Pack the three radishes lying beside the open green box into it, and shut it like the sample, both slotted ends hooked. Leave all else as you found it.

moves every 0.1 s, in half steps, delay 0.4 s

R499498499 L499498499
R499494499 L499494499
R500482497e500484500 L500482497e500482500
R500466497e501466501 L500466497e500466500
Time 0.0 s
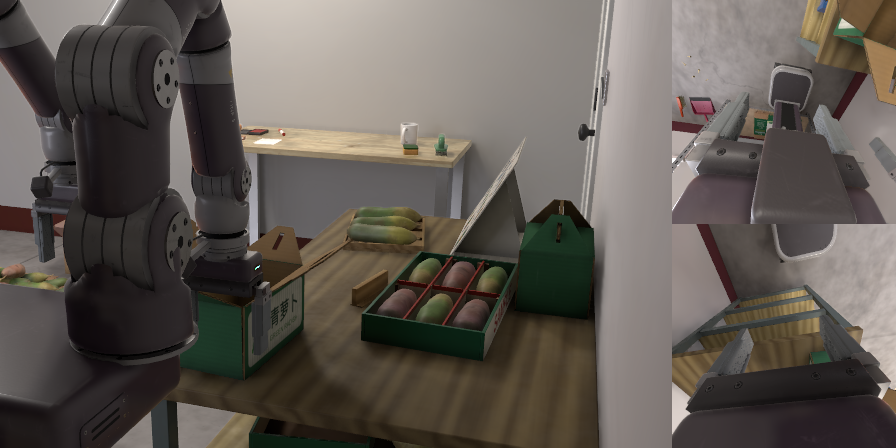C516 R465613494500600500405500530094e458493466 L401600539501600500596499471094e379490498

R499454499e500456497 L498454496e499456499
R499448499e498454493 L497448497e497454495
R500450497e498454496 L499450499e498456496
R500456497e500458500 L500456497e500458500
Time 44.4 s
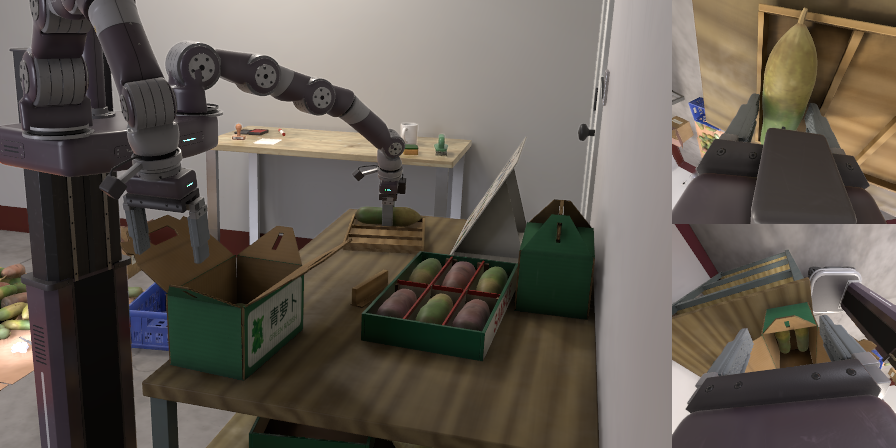C516 R440591527507598516407500537094e405494564 L541645779504596527487527405067e487553734

hold
L497496500500500500494
hold
hold
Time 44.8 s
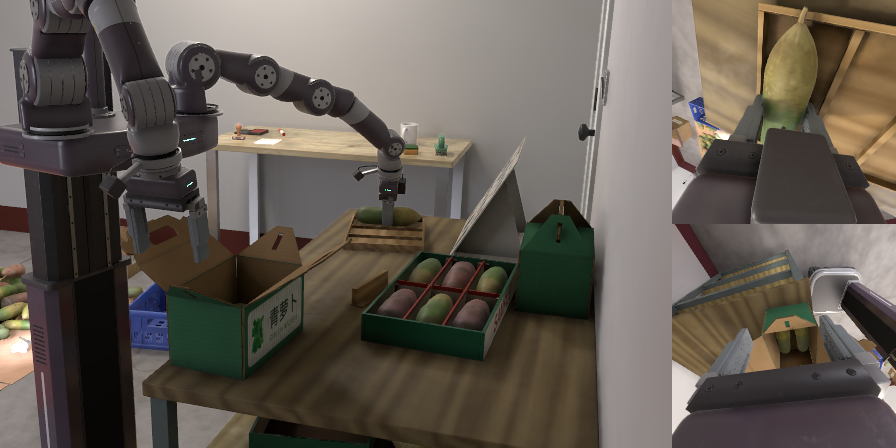C516 R440591527507598516407500537094e405494564 L540645779503596527487527405055e487554734

hold
hold
hold
L496494496
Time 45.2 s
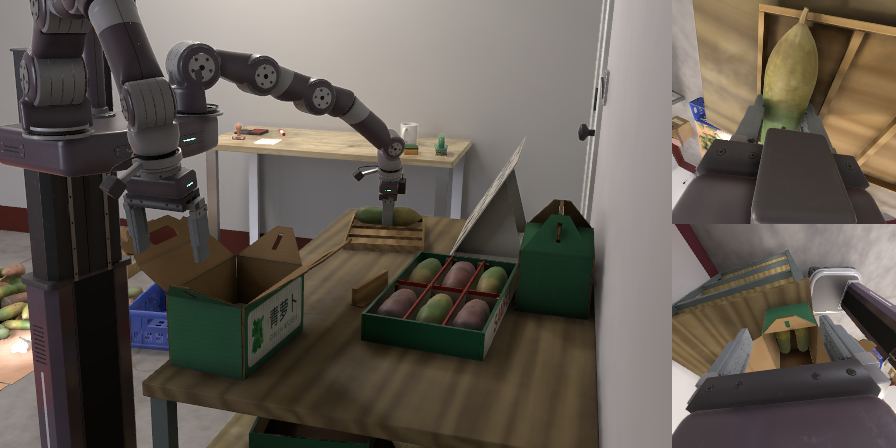C516 R440591527507598516407500537094e405494564 L541645779504596527487528405052e487554734

hold
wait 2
L496482496
L495466490
L493440481500504500500
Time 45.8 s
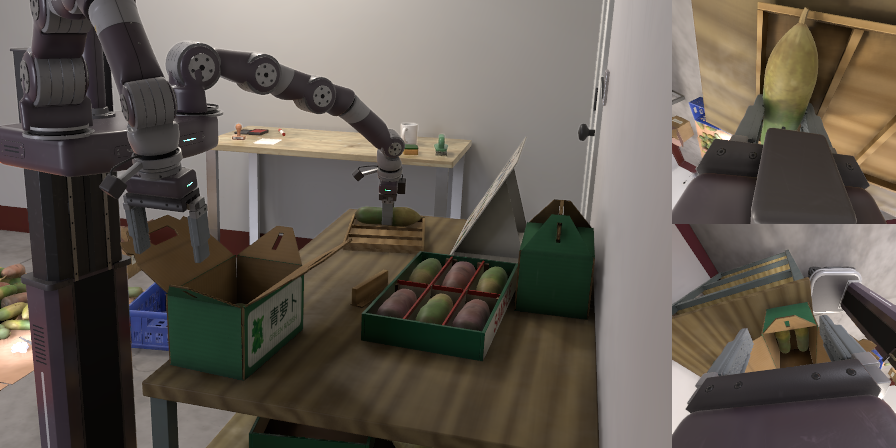C516 R440591527507598516407500537094e405494564 L540645779503596527487528405052e487553734

L490418467499508501500
L481416446497512503500
L472428429496518504500
L466446415496522504500
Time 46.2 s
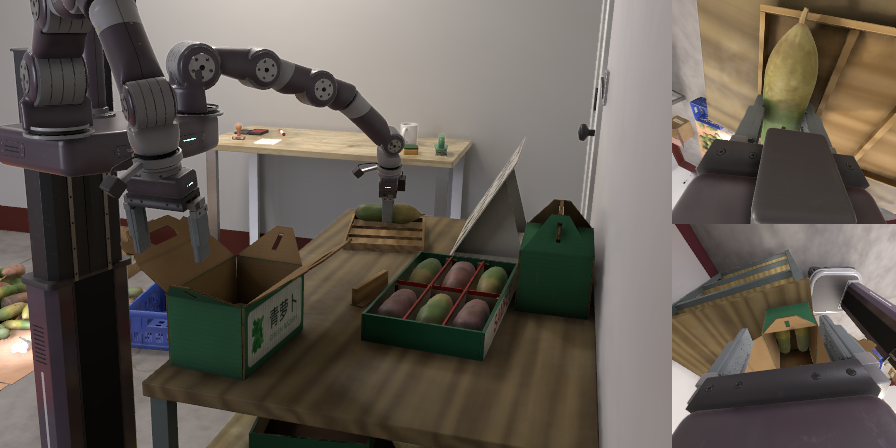C516 R440591528507598516407500537094e405494564 L540642778504596528487528405052e488547734

L461464406497524506500
L458474400497524506500
L458476397497524506500
L456478399496526504500
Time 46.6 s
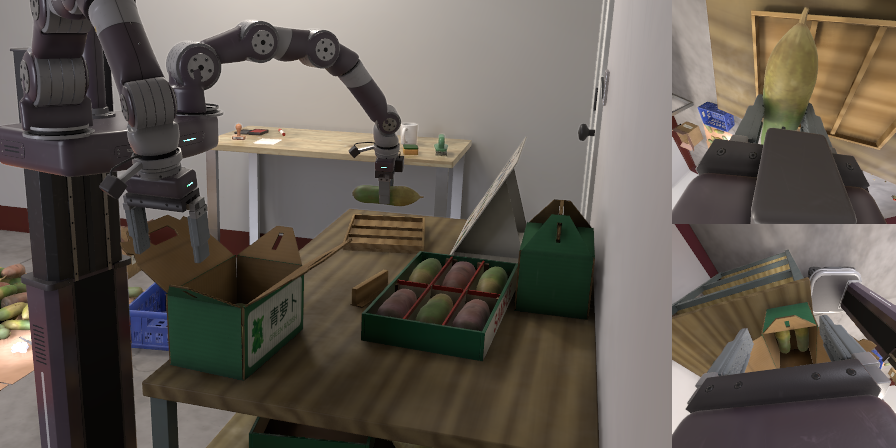C516 R440591527507598516407500537094e405494564 L537626767506596526477527406052e488522730

L456478399496526504500
L456476399497526506500
L456476399497526506500
L456478399496526504500
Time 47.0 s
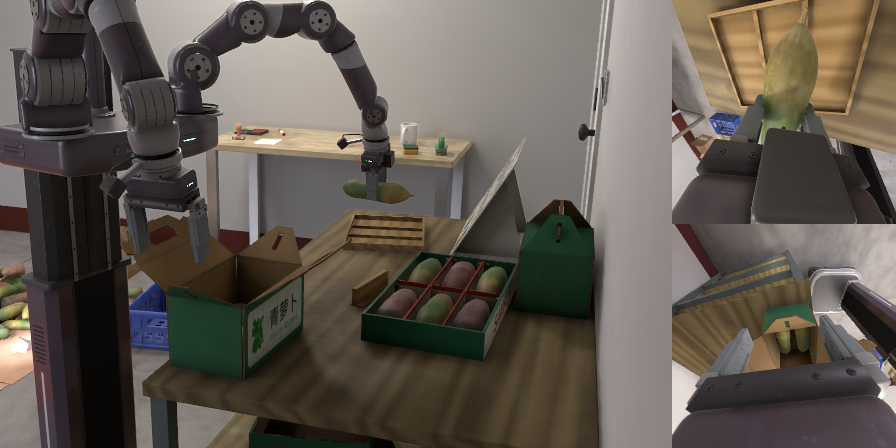C516 R440591527507598516407500537094e405494564 L529620746507597524460525412052e486507719

L458480400496526504500
L456480399496526504500
L458478400496526504500
L458478400497526506500
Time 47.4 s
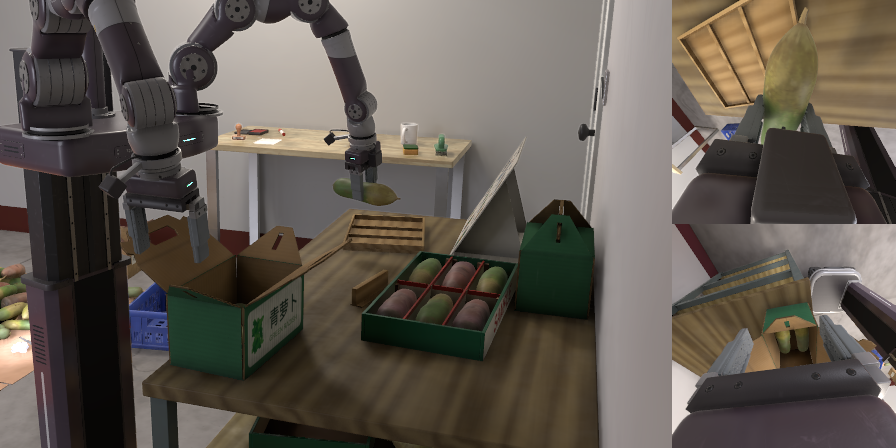C516 R440591527507598516407500537094e405493564 L520615724508597521442522421052e482497706

L458478400497526506500
L456478399495526506500
L458478400495526506500
L458480400497526506500
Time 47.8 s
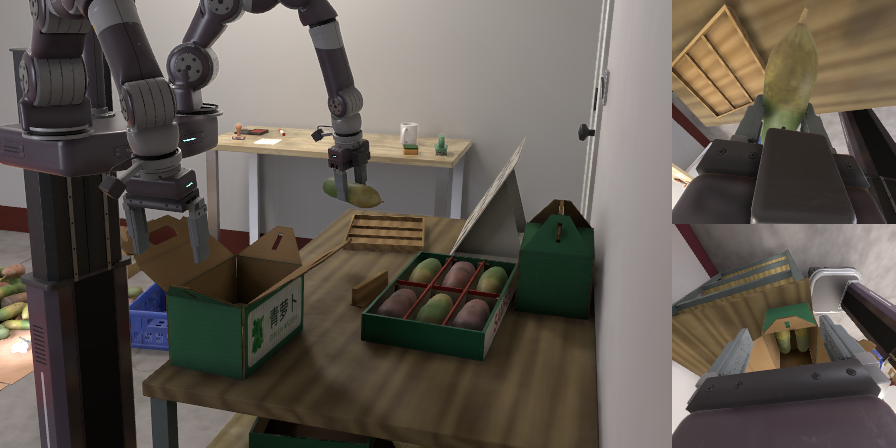C516 R440591527507598516407500537094e405493564 L511610702510598517428519434052e477490693

L458480400496526504500
L458480400496526504500
L458480400496524504500
L456482399496526504500
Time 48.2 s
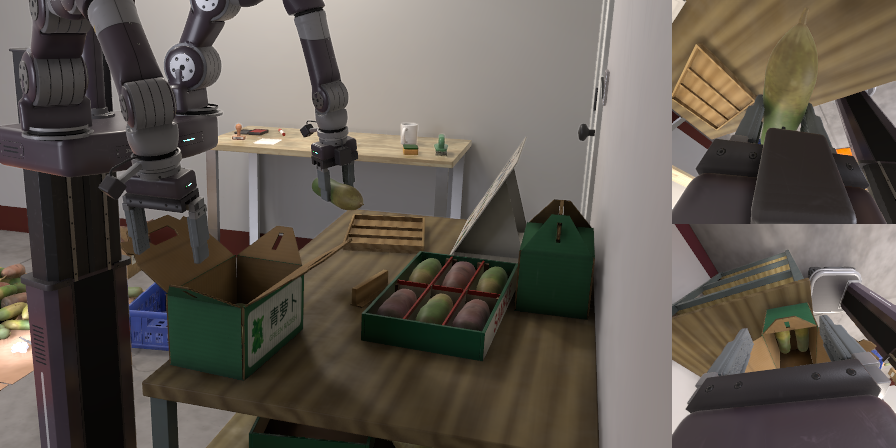C516 R440591527507598516407500537094e405493564 L502606680509599514415515449052e471484680

L456484399495526506500
L456486399496526507500
L458490400497526506500
L458492400496526504500
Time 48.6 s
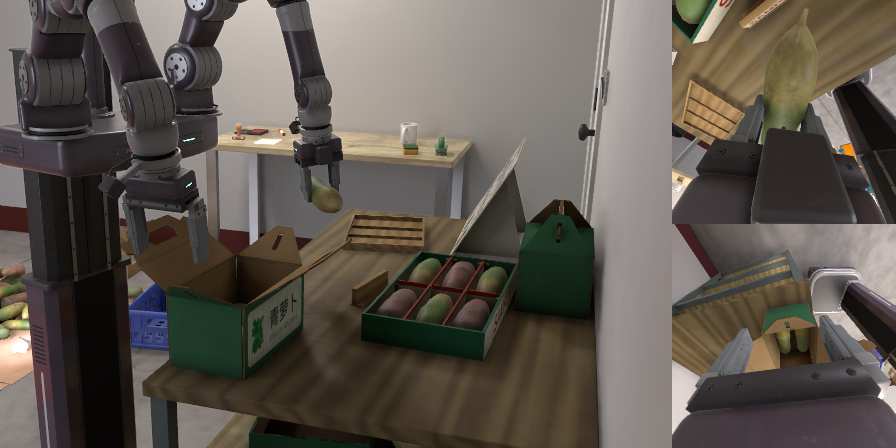C516 R440591527507598516407500537094e405493564 L494602660509599511408512464052e463481668

L456492399495528506500
L456494399495528506500
L458494397496528504500
L455496398496528504500
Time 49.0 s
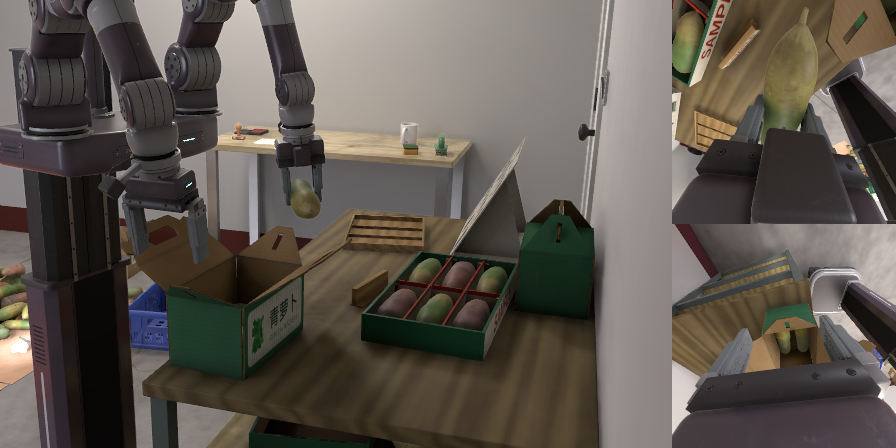C516 R440591527507598516407500537094e405493564 L484599636507599508402508485052e456481656

L456498399496526504500
L456508402496526504500
L458520403495526506500
L460534407495524506500
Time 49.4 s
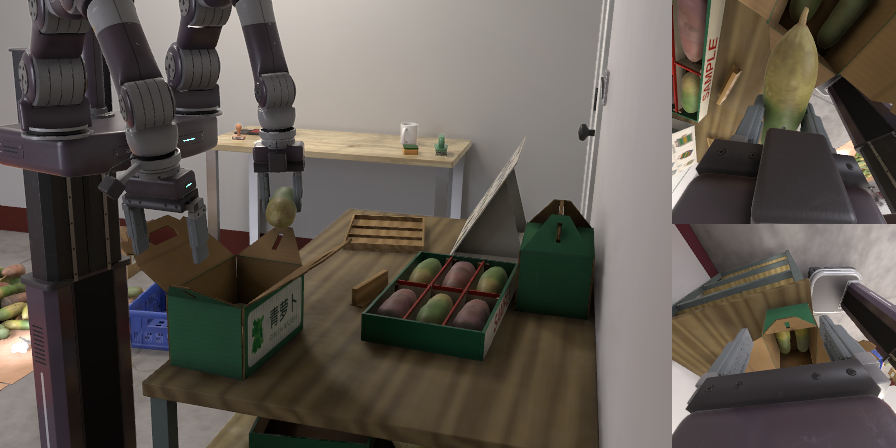C516 R440591527507598516407500537094e405493564 L476598616505600505400505503052e450484646

L464544414496522504500
L472542435497516503500
L479530457496510502500
L489514479497506500500
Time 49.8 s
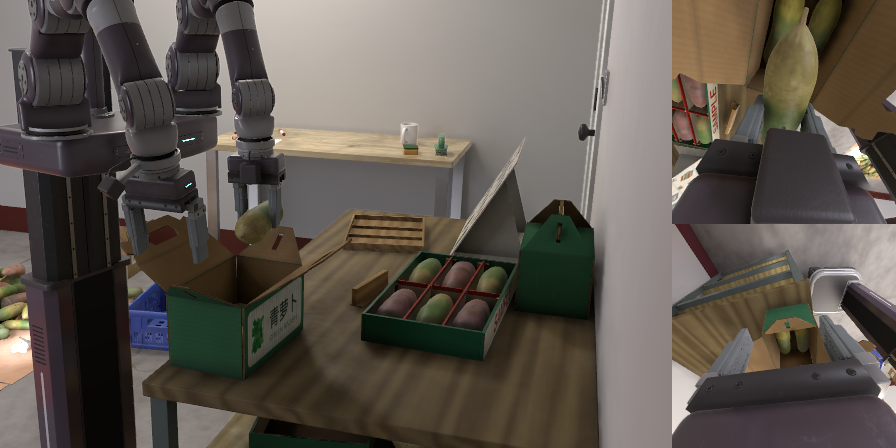C516 R440591527507598516407500537094e405493564 L465600591502600502403502525052e445492635

hold
hold
hold
hold
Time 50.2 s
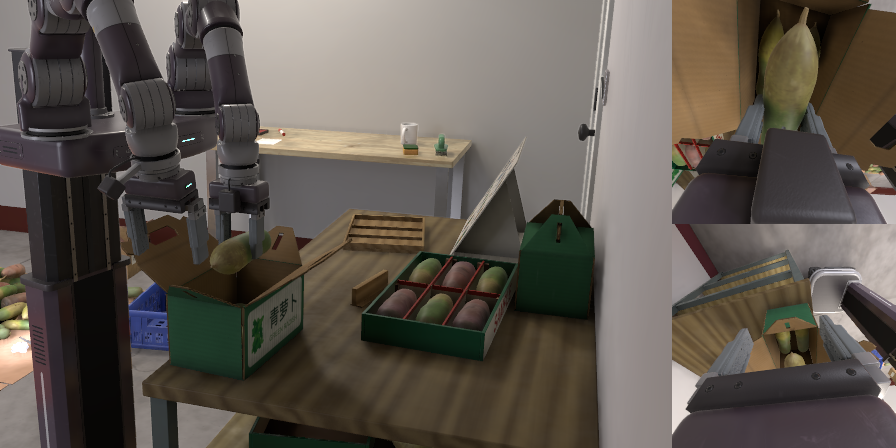C516 R440591527507598516407500537094e405493564 L459609576500600501407500536052e443505626

hold
L502498504
L503498505
hold
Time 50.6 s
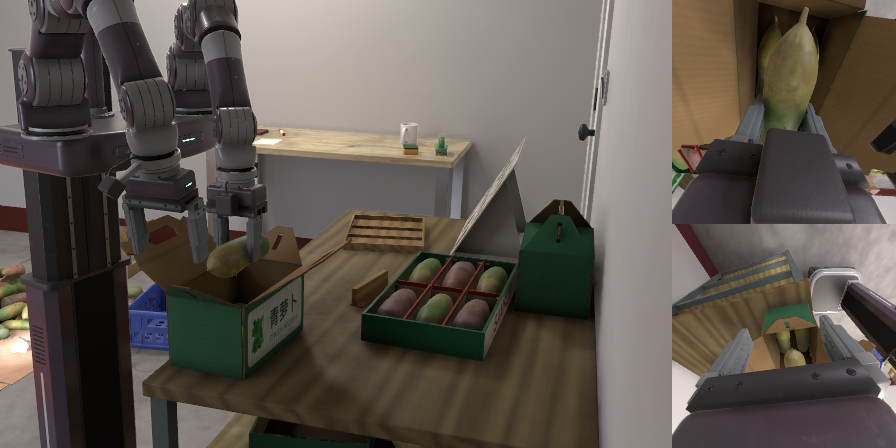C516 R440591527507598516407500537094e405493564 L458609575500600500407500538052e442506626

hold
hold
L499514504
L499534504
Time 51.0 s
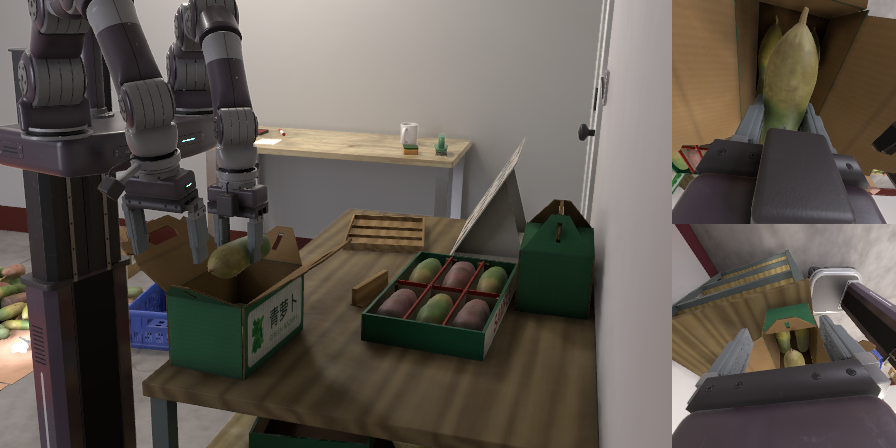C516 R440591527507598516407500537094e405493564 L459610575500600500407500538052e443506626

L496558504
L497576503
L497582506
L499576504497500500500
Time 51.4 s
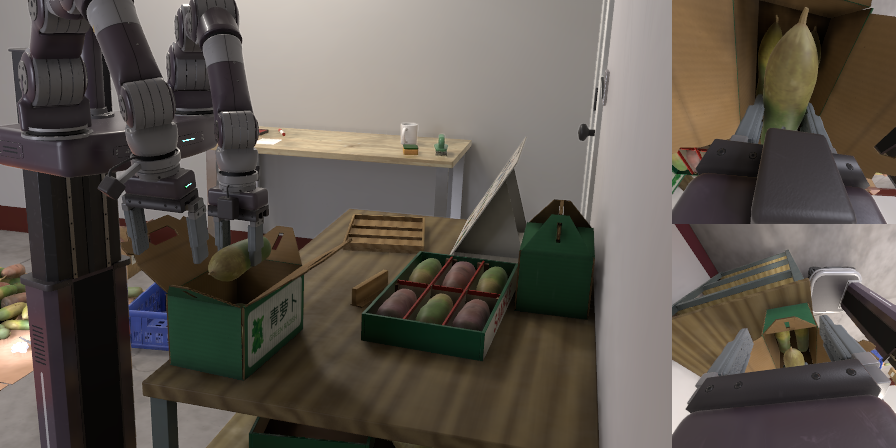C516 R440591527507598516407500537094e405493564 L459612576500600501407500538052e443507626

L497556503
L497536503
L499520501
L500512503500500500510
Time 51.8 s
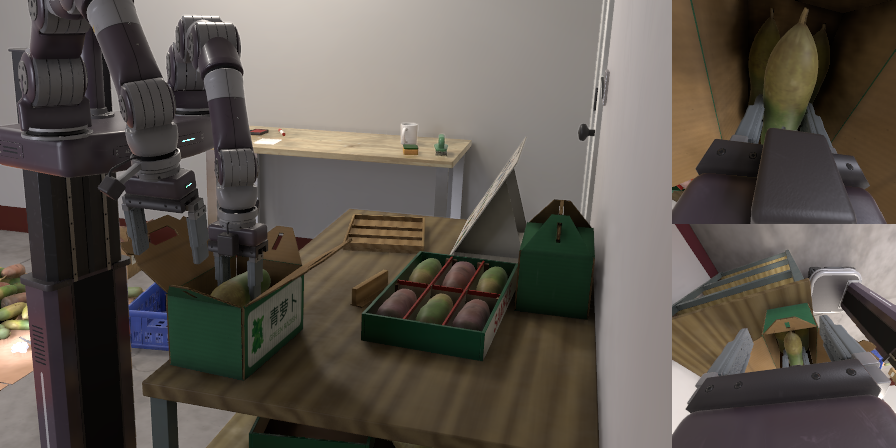C516 R440591527507598516407500537094e405493564 L459627576500600501407500538052e444520622

L500504503500500500508
L500500503
hold
hold
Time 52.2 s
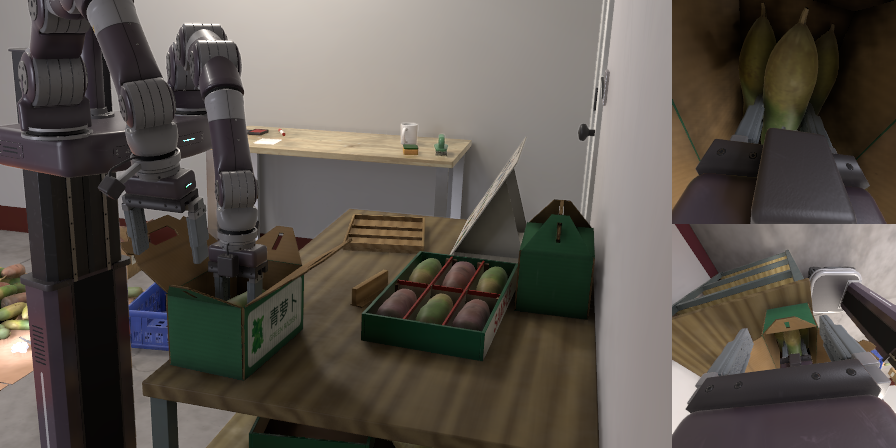C516 R440591527507598516407500537094e405493564 L458637576500600500407500538052e444528621

hold
hold
hold
L499498504
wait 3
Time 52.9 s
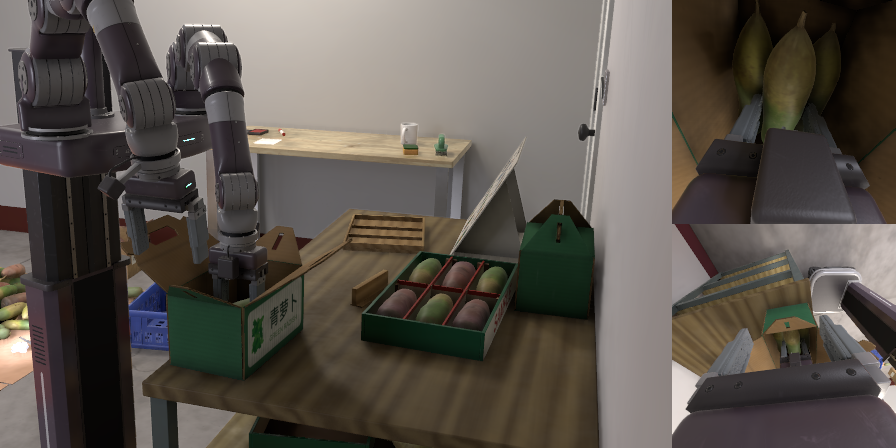C516 R440591527507598516407500537094e405493564 L458638576500600500407500538060e444529621

L499482501
L497464503500500500494
L497440506497500500500
L498420509497500500494
L495404512499500501500
L491396516497500503494
L480396522495500503500
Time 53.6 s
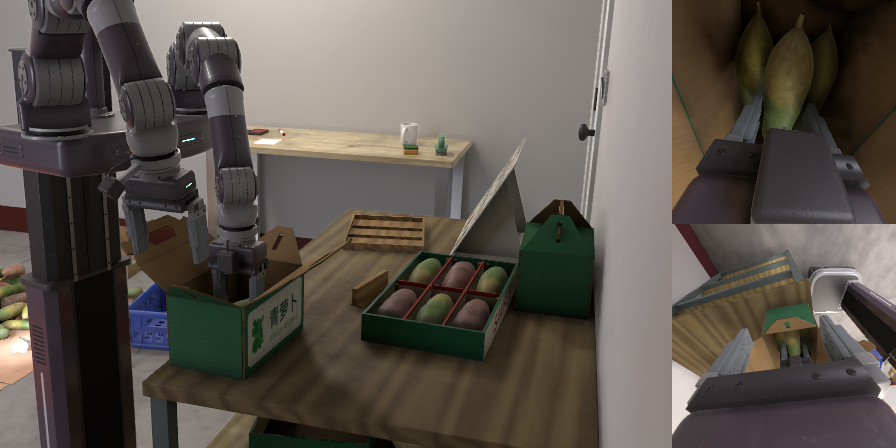C516 R440591527507598516407500537094e405493564 L458634576500600500407500538054e444525622

R502498504 L466404529495500503494
R517504505497500500500 L444424538495500503500
R536510505 L426444547495500503494
R561518507493502499500 L414460551496500504500
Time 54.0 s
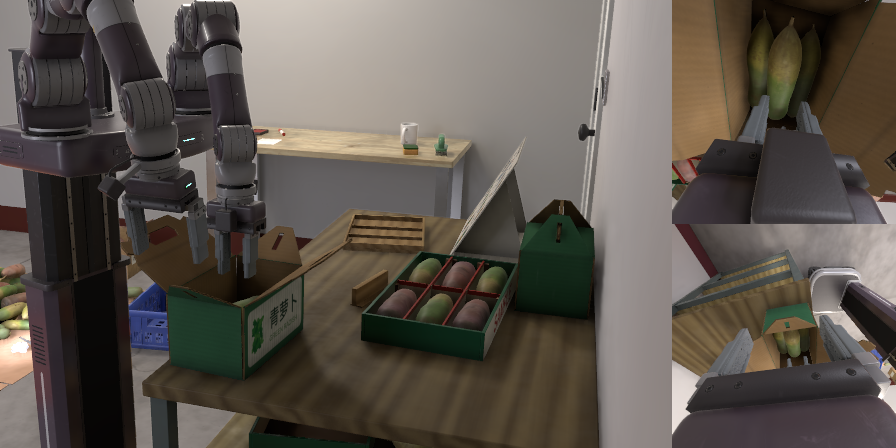C516 R440591527507598516407500537094e405493564 L457615578499600497407500538042e443507626

R583524507490502499500 L409472553496500504494
R594528509490502499500 L405476555496500504500
R597528509489500498500 L405476555495500503494
R593528511489500498500 L408480555493500505500
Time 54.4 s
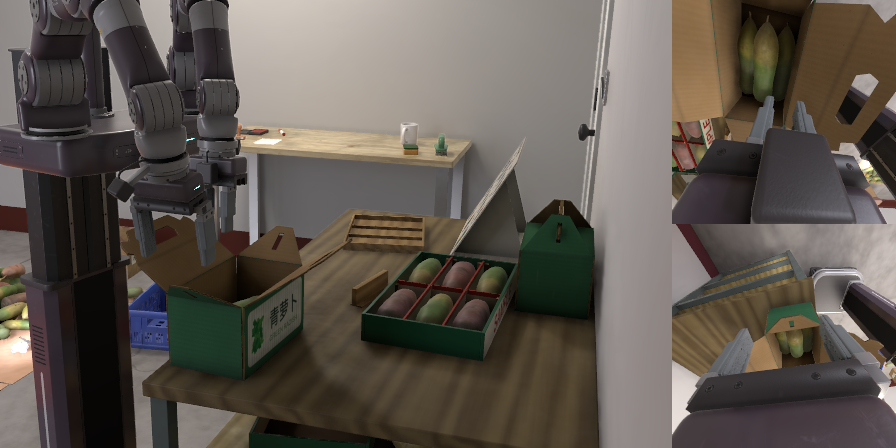C516 R444593527507599515407500537094e408495564 L446598585498600491407501537030e436488636

R589528515490502496500 L412490553495500506494
R581528524493502496500 L430514542
R570528533494500497500 L455540527499502501496
R555522541 L478558513e490534464
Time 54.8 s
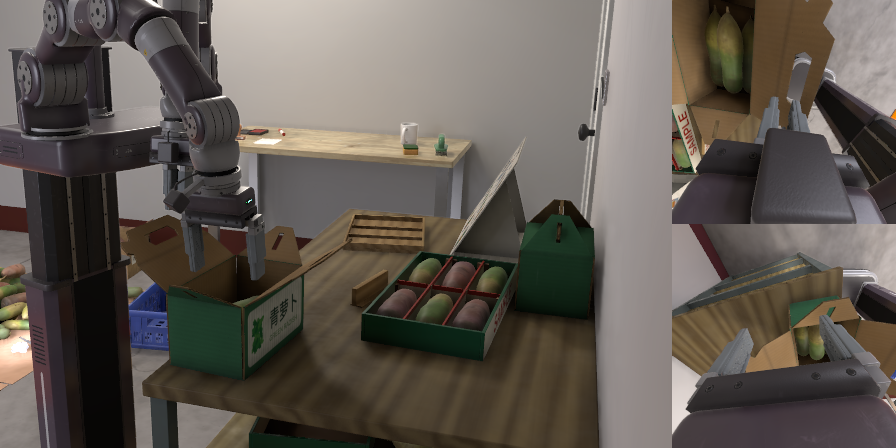C516 R463599528507599508408503538094e419505566 L426592596496599487407501537018e425478645

R541516550 L495566503500500503497e499546456
R528510555 L503568500500500503500
R520506556 L506566500
R514500545 L507550501
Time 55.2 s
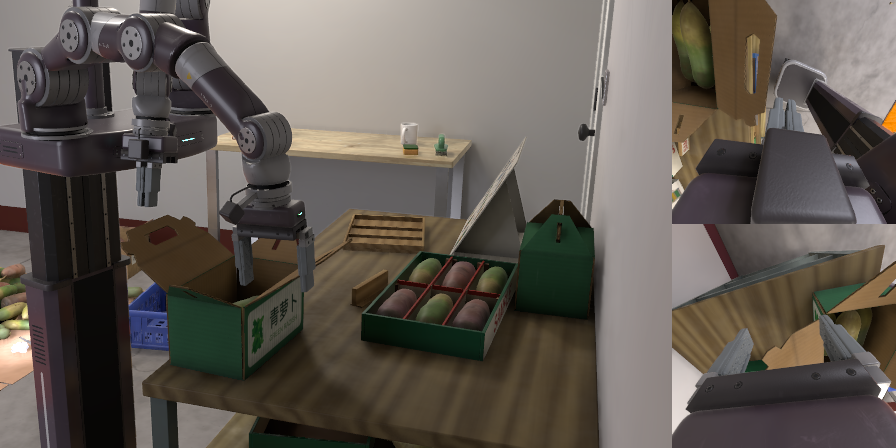C516 R479604532507600503408506539094e429517569 L412593604494599484407501537006e417477647

R507500531 L506532503
R502498515 L503514500
L500504500
hold
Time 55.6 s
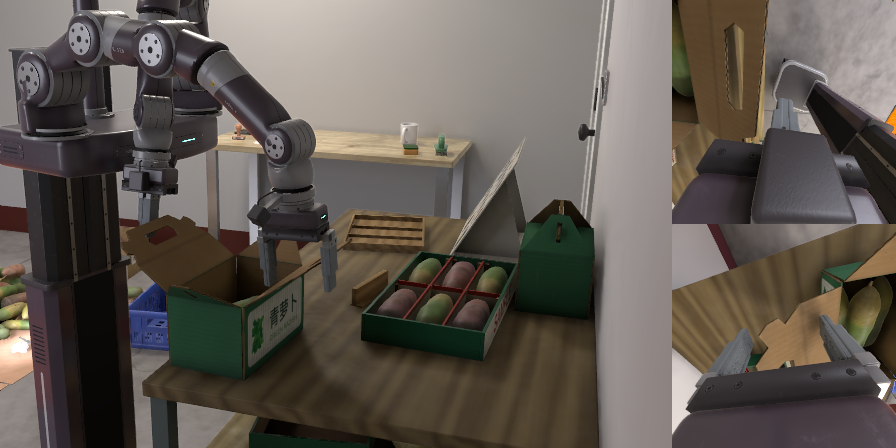C516 R488608542508600502408506538094e433518575 L412608604494599484407500538000e417488640

hold
R500498503
hold
L503492500
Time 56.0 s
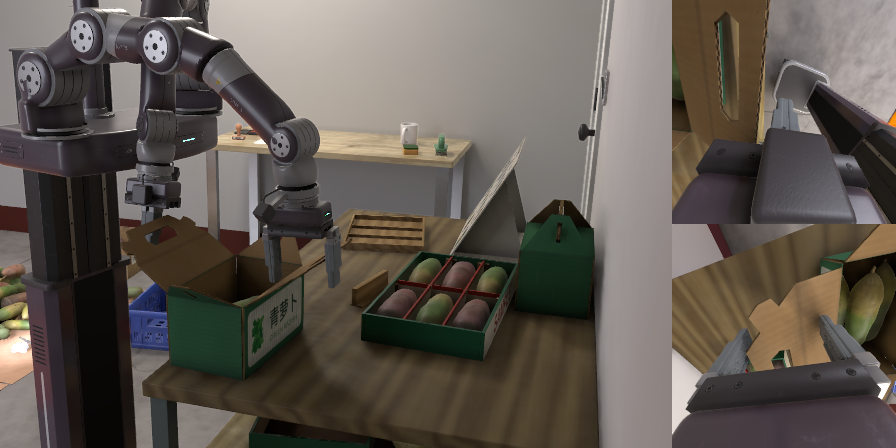C516 R490609547508600502408507538094e434517577 L413615604494599484407500538000e418493639

L511478497499498501500
L517468496497496500500
L518464498496498502500
L520460499493500502500
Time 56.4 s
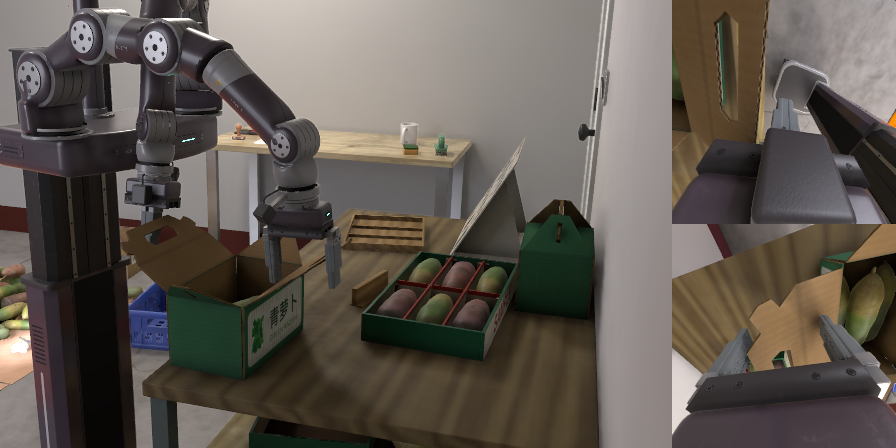C516 R490609547508600503408506538094e434517577 L413615604494599484407500538000e418493639

L527454497492500503500
L537450498490500505500
L548446495489500503500
L558452490486500504500
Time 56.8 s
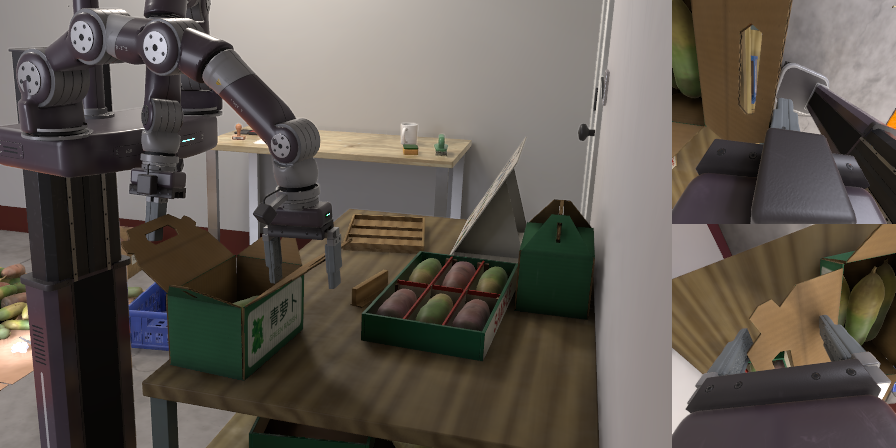C516 R490609547508600503408507538094e434517577 L416609603493598482407500536000e420488642

L566464487483502507500
R495492506 L573476482486502506500
R492482512 L578490476492502503500
R489476512 L576502472
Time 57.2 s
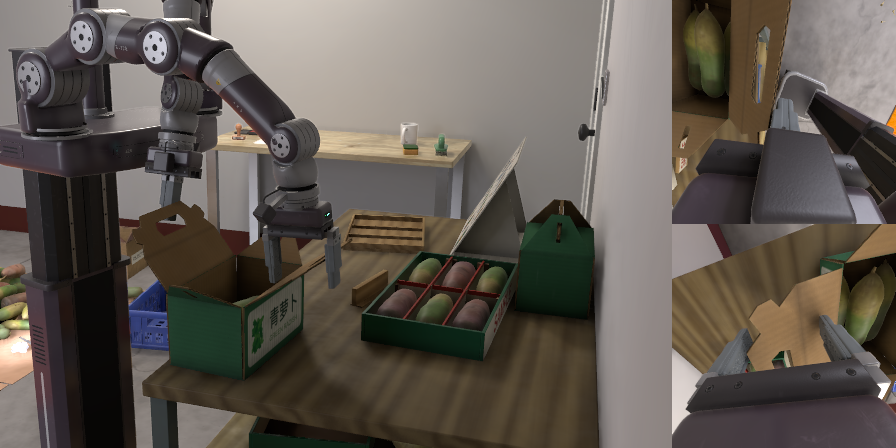C516 R490609547508600503408507538094e434517577 L423599601490597476407500536000e426482652

R486476509 L574508472
R485474508 L567514474499498499500
R482470508 L557522479
R478466510 L547528483
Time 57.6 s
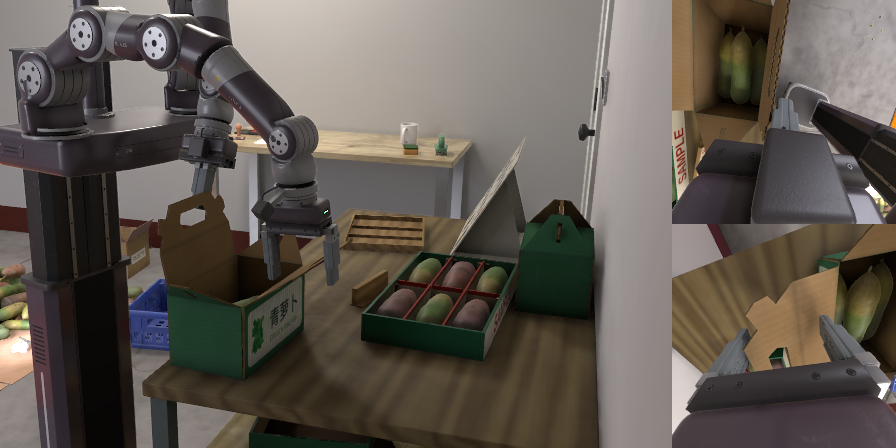C516 R489607548508600502408507538094e433515578 L440592597485593466407499538000e434484657

R475462513501498501500 L539532487
R470460516506498503500 L528530490
R464462516509500502500 L518524495
R457468518510500504500 L511518497
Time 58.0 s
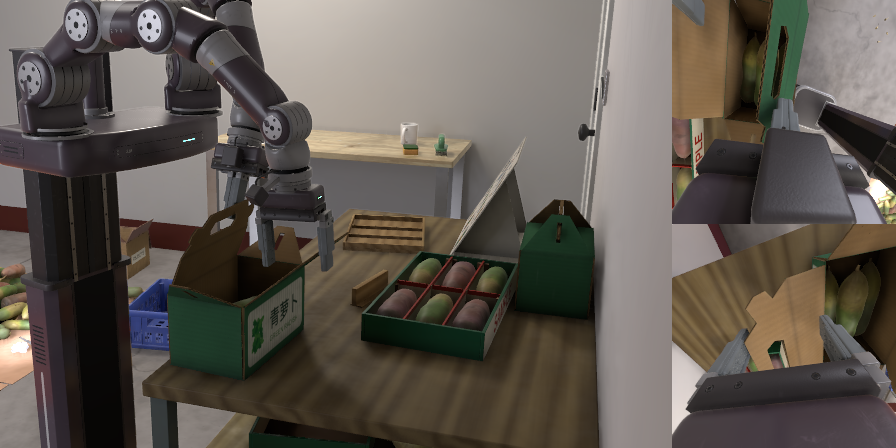C516 R487602549508600502408507538094e431508579 L454595591485593465407499538000e443490652

R449476521510500504500 L506510500
R442486526510500504500 L497500503
R438496527509500502500 L493492505
R439502526509500502500 L488486508
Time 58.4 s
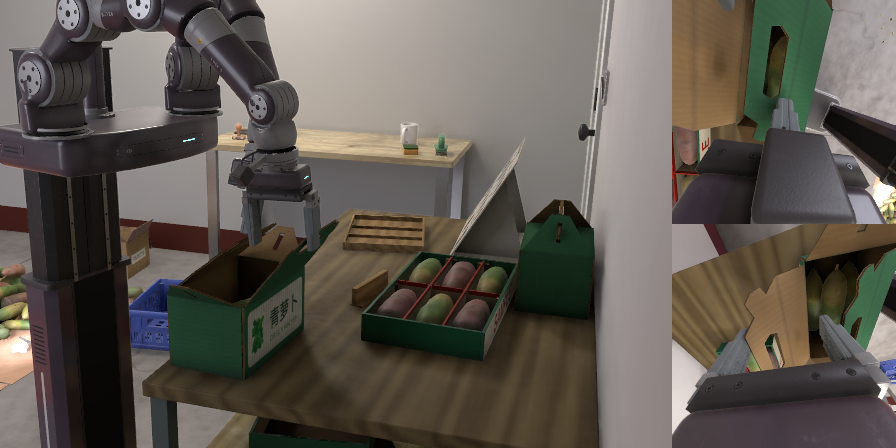C516 R480594552508600506408505538094e426499580 L463602588485592465407499538000e448497648

R441512527509500502500 L481478510
R446520524 L474474511
R456522519 L471472511
R464524516505500507500 L471476517
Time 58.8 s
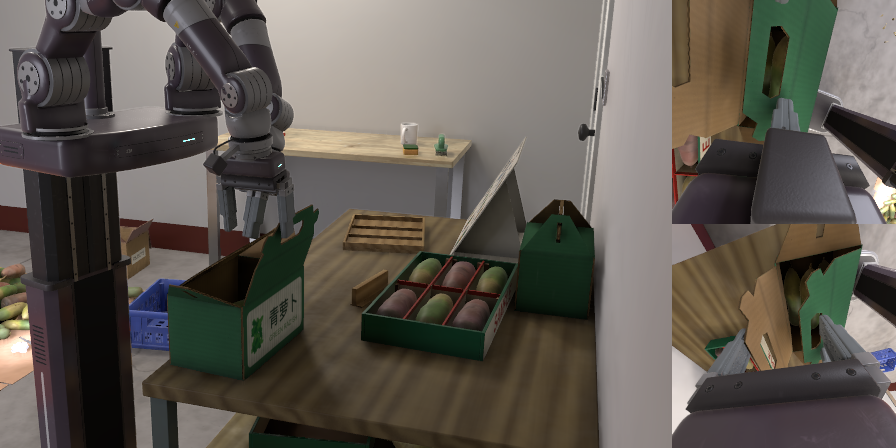C516 R468590557507599512408502538094e420491581 L463603587486593465407500537000e448497648

R472526513 L477482525
R481526510505500510492 L486486546500500500506
R495512503 L494486573
R497506506500500503492 L504490592499502501506
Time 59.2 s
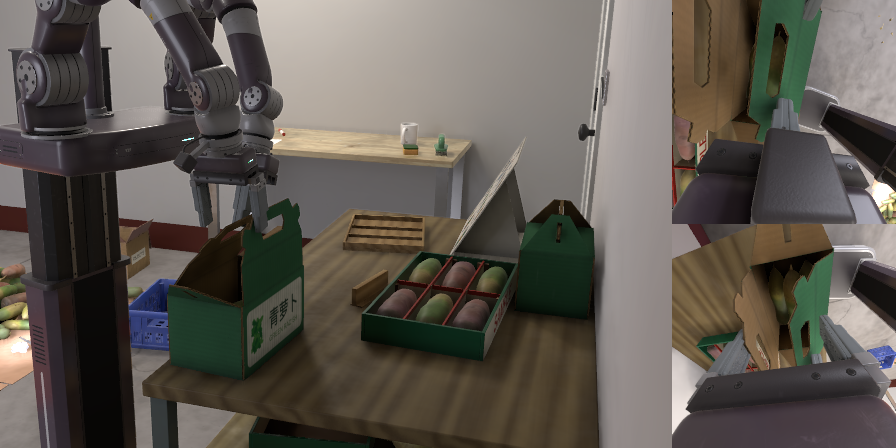C516 R458589561510599514408504538094e413486583 L457597590486592465407500537000e444492651

R497504506 L517500595497502503500
R497506506499500501492 L533512589495500503506e521502543
R499506501 L549524577492500503500e539512532
R500510500500500500492 L562534566489500503505
